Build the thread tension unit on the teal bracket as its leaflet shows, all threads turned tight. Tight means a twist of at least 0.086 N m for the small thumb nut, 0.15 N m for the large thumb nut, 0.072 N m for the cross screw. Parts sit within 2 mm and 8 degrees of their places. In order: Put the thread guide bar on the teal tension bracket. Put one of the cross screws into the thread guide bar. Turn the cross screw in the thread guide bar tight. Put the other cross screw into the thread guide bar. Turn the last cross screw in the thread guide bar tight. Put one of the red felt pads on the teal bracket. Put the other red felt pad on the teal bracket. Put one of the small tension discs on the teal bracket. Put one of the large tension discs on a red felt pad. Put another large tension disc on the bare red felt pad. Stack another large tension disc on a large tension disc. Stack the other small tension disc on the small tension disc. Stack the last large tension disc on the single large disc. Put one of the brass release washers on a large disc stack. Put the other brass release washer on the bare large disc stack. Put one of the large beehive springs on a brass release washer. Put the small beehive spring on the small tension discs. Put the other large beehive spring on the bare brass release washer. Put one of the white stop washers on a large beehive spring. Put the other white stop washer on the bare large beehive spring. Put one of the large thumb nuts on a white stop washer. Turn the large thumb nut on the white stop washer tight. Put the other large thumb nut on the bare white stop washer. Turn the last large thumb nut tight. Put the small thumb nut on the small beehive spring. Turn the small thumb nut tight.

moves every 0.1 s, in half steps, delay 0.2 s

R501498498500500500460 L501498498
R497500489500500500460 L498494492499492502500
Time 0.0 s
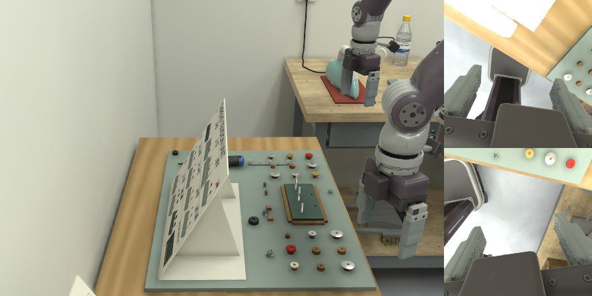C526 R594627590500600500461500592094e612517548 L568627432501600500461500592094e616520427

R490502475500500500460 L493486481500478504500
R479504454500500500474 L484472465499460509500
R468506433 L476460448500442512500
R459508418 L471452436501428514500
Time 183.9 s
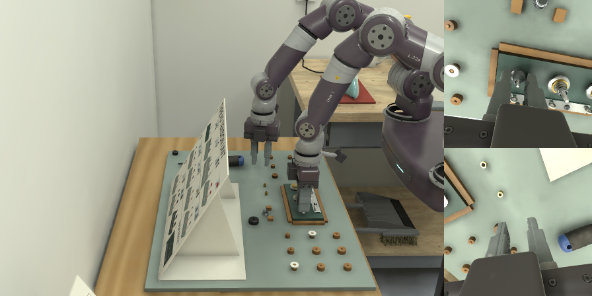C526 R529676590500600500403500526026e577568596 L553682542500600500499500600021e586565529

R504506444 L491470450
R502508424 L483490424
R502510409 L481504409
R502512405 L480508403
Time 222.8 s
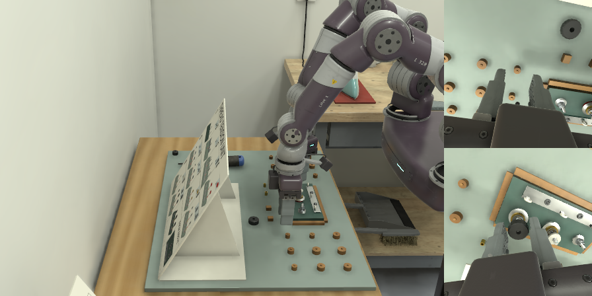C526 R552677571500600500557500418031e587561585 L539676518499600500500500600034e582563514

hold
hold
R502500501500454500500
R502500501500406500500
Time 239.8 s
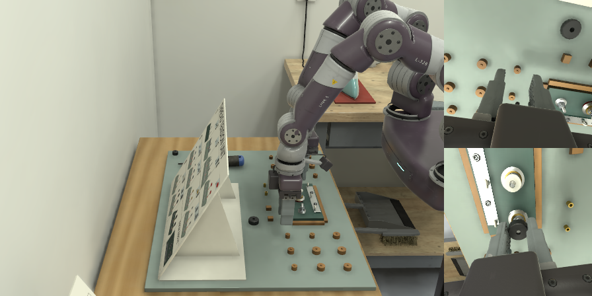C526 R552678571500600500400500492025e587562585 L539676518499600500500500600034e582563514

hold
R502498501500500500490
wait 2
R502498501500542500500
R502498501500582500500
R502498501500598500500
R502500501500598500500
R502498501500598500500
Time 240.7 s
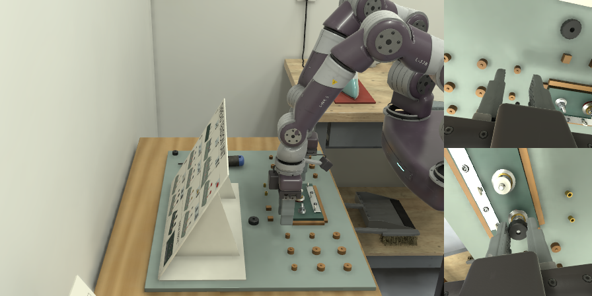C526 R552678571500600500405500530025e587562585 L539676518499600500500500600034e582563514

R502498501500598500500
R502498501500598500500
R502498501500598500500
R502498501499598502500
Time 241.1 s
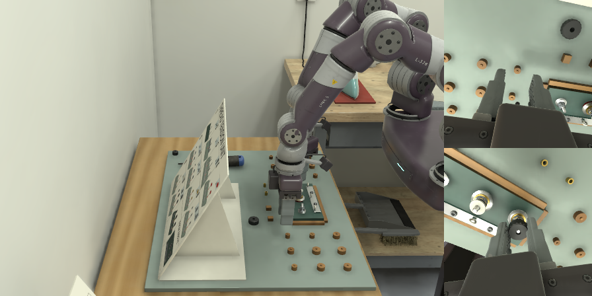C526 R552678571500600500441500581025e587562585 L539676518499600500500500600034e582563514

R502498501499598502500
R502498501500598500500
R502498501500598500500
R502498501500598500500
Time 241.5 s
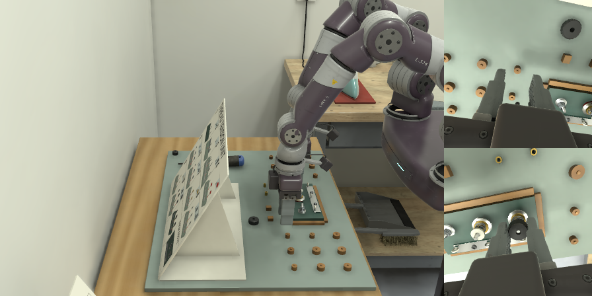C526 R552678571500600500519500598025e588562585 L539676518499600500500500600034e582563514

R502498501500596500500
R502498501500590500500
R502498501499578502500
R503498499499560502500
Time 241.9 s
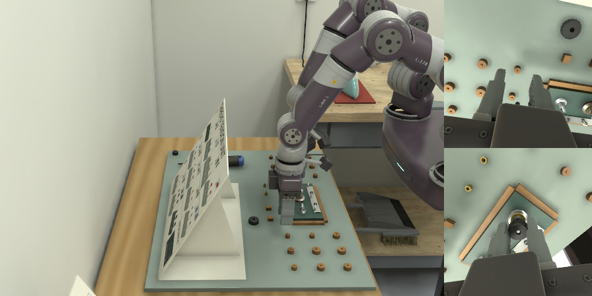C526 R552678571500600500578500562025e587562585 L539676518499600500500500600034e582563514

R503500499500544500500
R503498499500526500500
hold
hold
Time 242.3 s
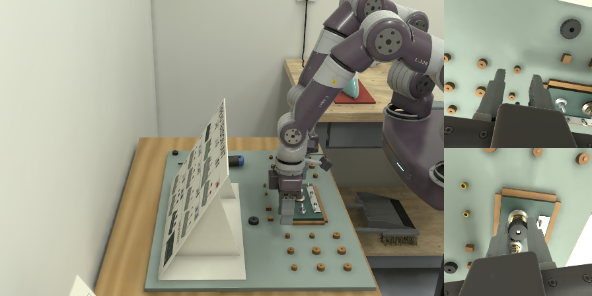C526 R552678571500600500596500526024e588562585 L539676518499600500500500600034e582563514

R502498501500500500510
R502498501500500500507
hold
hold
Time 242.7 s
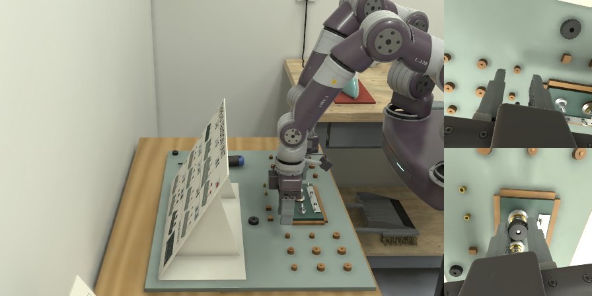C526 R552678571500600500597500525034e588562585 L539676518499600500500500600034e582563514

hold
hold
R503492499 L491502511
R500484500 L479506522
R491468506 L461514537
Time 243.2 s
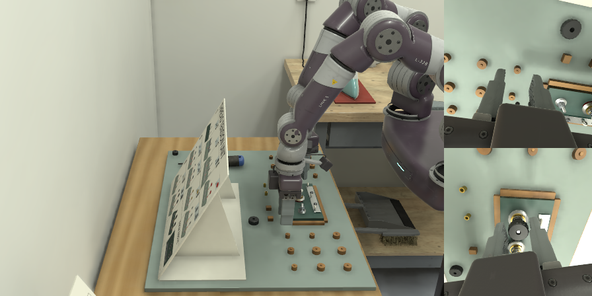C526 R552678571500600500597500525031e588562585 L539676518499600500500500600034e582563514

R481458516499498502495 L446518549500500500500
R457472532500484507500 L443520554
R432492545502468515500 L446518554
R418506553503460518500 L459514540
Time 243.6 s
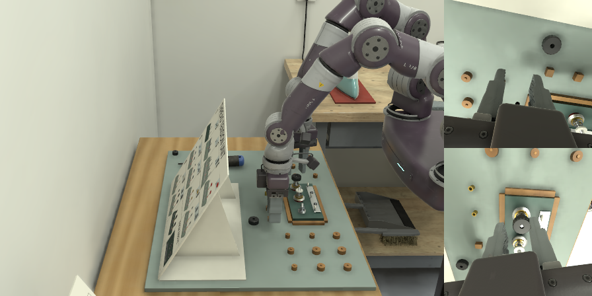C526 R550672572499600500597501525026e590559587 L531679526500600500500500600034e577569519

R412510559505460519500 L473508525
R410510562506462520500 L488502512
R410510562508462521500
R408510561508462521500 L502498501
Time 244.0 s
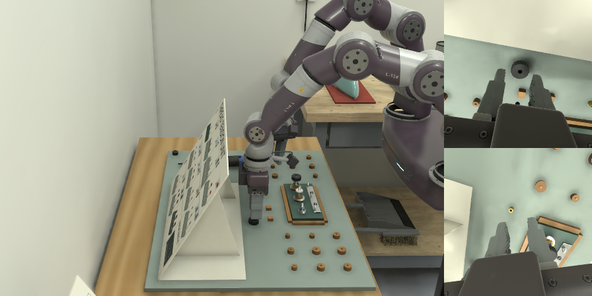C526 R533672583488599500586511549026e584561593 L522682534500600500500500600034e571576524

R408510561509462520500
R408510561511462521500
R408510561512462522500
R410510559515464521500
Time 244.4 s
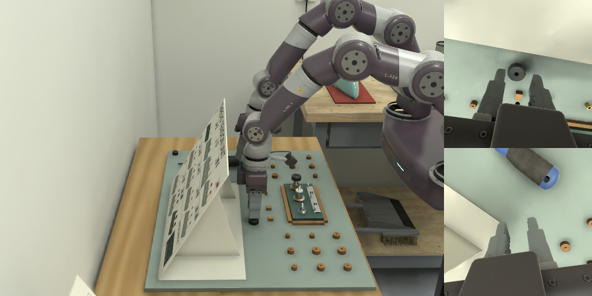C526 R514674596475597499567518572026e576568600 L521682535500600500500500600034e571577524

R410510559515464521500
R411510561515466521500
R408508561518466520500
R408508561518466520500
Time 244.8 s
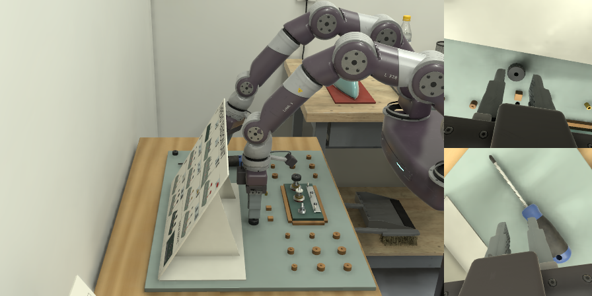C526 R494677609462592500543518589026e568577607 L521682535500600500500500600034e571577524

R412508559518466520500
R416508556518468520500
R425506550519472519500e472574527 Le497506501
R444504538516480517500
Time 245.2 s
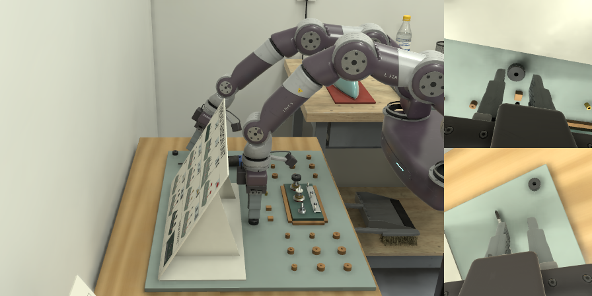C526 R475679622450587499517510598026e562591614 L521682535500600500500500600034e571577524

R463502522510488511500
R484500511506494506500
hold
R501498498
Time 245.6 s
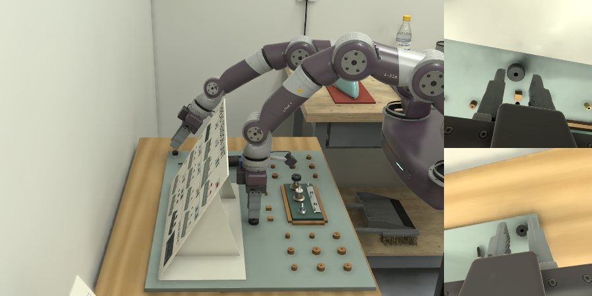C526 R462681631442582500501501600026e557603619 L521682535500600500500500600034e571577524

hold
hold
hold
L502512497
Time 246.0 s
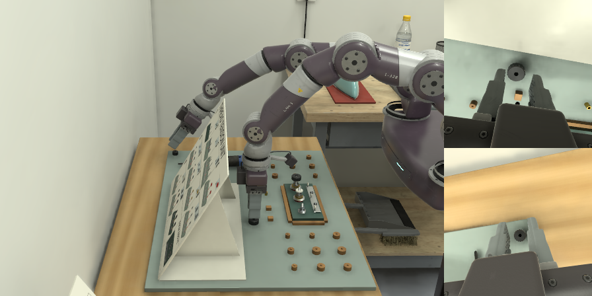C526 R461681631441581500500500600026e557605619 L521682535500600500500500600034e571577524

L503526495
L502530497
L501524498
R503498499 L503514499
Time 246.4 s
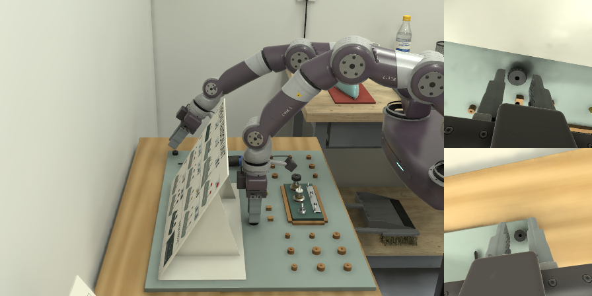C526 R461681631441581500500500600026e557605619 L521686534500600500500500600034e570579524

hold
L501498498
L501498498500500500483
hold
hold
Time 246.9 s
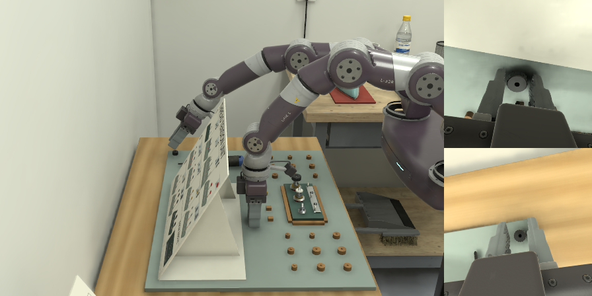C526 R461681631441581500500500600026e557605619 L521689534500600500500500600034e569581524

hold
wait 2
L503492499500500500490
L504486500500496500500
L513482506500476500500
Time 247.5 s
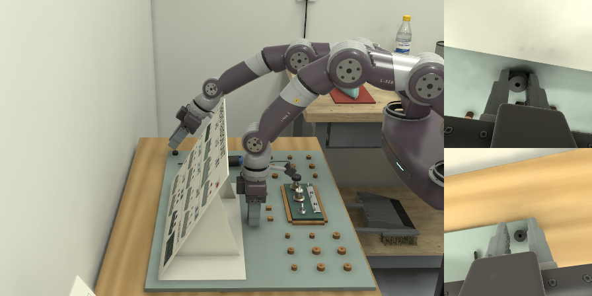C526 R461681631441581500500500600026e557605619 L521689534500600500500500600025e569581524

L525482513502454501500
L536478522502432501500
L543474526500414500500
L546472528501406498500
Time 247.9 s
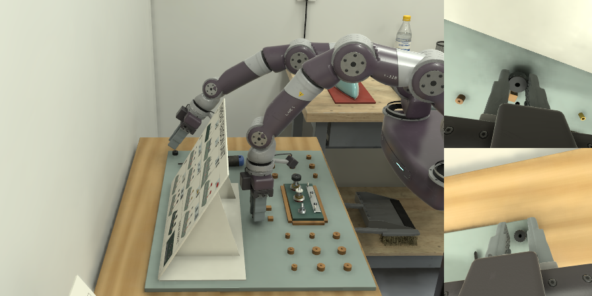C526 R461681631441581500500500600026e557605619 L524685537499600500476500597025e571578525

L545470530503406499500
L547470531503404499500
L548472529501404498500
L546472528501404498500
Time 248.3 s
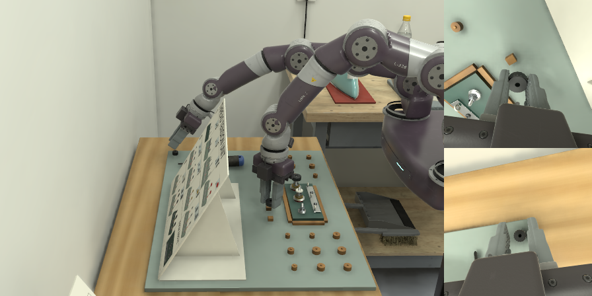C526 R461681632441581500500500600026e557605619 L534679543499600500420499560025e578571528

L546472528502406501500
L546470528502404501500
L546470528503406499500
L543472526501412498500
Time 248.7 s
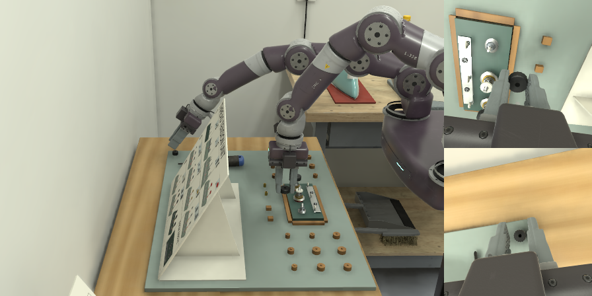C526 R461681632441581500500500600026e557605619 L543674549499600500400499494025e585564531

L539476524501420498500
L529482518501440498500
L520490510500462500500
L509494505500482500500
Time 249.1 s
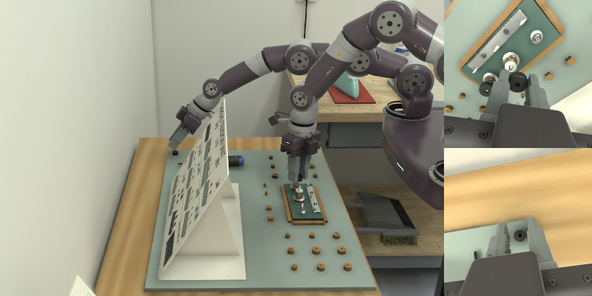C526 R461681632441581500500500600026e557605619 L552668555500600500423500437025e592559532

hold
hold
hold
hold
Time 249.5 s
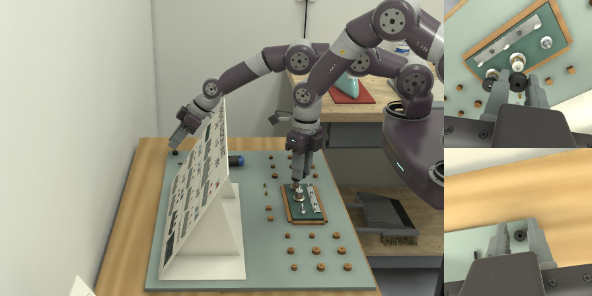C526 R461681632441581500500500600026e557605619 L553667556500600500431500428025e594558533

hold
L503498495
hold
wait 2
L502512501
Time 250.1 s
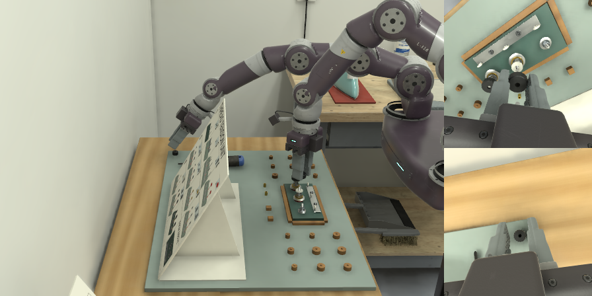C526 R461681632441581500500500600026e557605619 L553667556500600500431500428025e594558533

L502526501
L500530500
L500526500
L501520498
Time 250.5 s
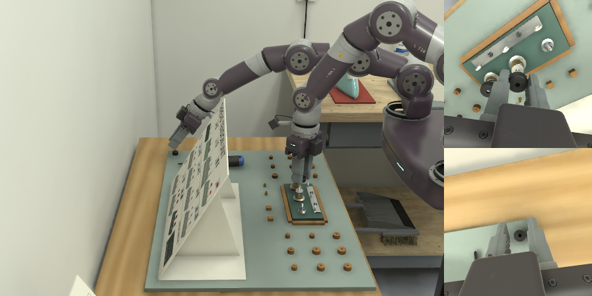C526 R461681632441581500500500600026e557605619 L553671556500600499431500428025e593560534

L504514498
L503512499
L503510499
L501506498
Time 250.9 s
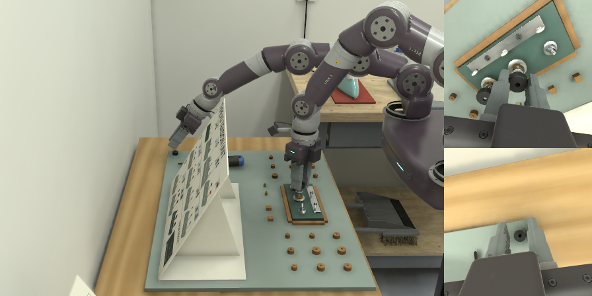C526 R461681632441581500500500600026e557605619 L553675556500600499431500428025e590562535

hold
hold
L503500499500546500500
L501500498500592500500
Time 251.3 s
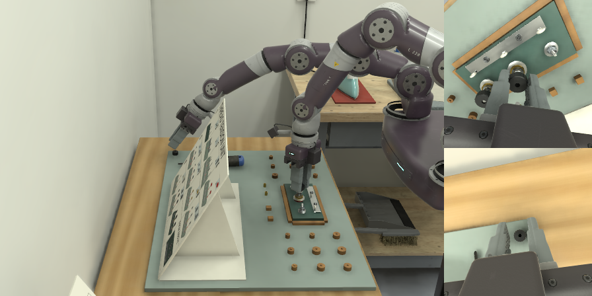C526 R461681631441581500500500600026e557605619 L553677556500600499431500428025e590563535

L501500498500612500500
L503500499500614500500
L503500499500614500500
L503500499497614501500
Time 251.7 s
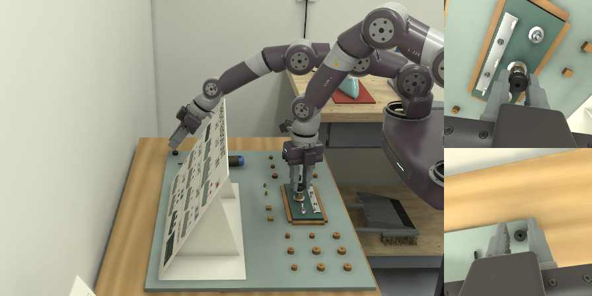C526 R461681631441581500500500600026e557605619 L553677556500600500401500483025e590563535

L503500499497612501500
L503500499498614499500
L503500499500614500500
L503500499498612499500
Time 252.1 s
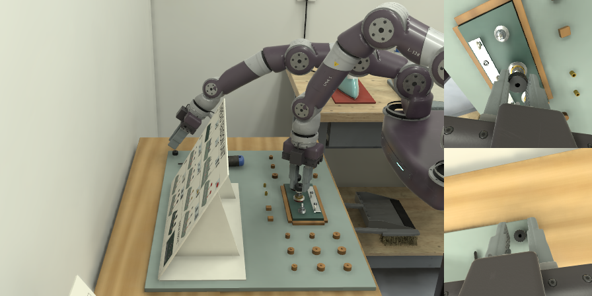C526 R461681631441581500500500600026e557605619 L553677556499600500428500570025e590563535

L503500499498612499500
L503500499498612499500
L503500499498614499500
L504500500498612499500
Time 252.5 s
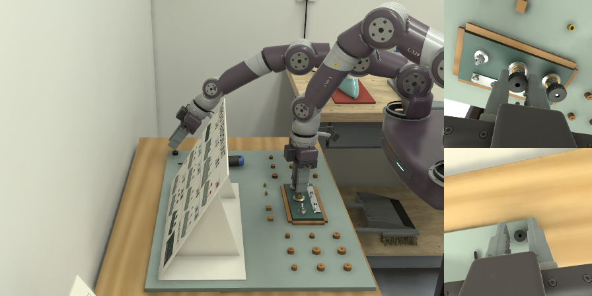C526 R461681631441581500500500600026e557605619 L553677556499600500504500600025e589563535

L504500500497612501500
L506500499497612501500
L504500498498612499500
L504500498498612499500
